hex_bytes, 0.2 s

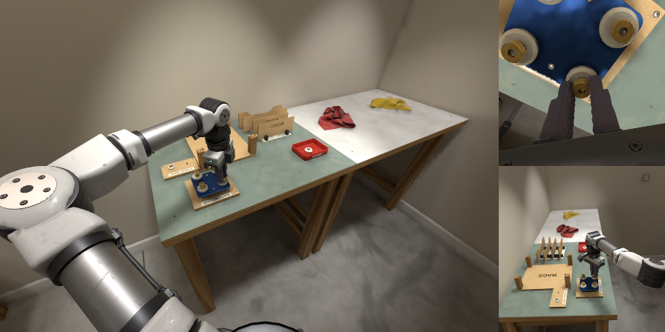R -90 436 483, 0 100 1, 32 0 95, 17. Base. Camera 510, 0 63 78, 100 0 0

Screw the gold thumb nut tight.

8007FD7F47FD7FBD5CFFF800800800
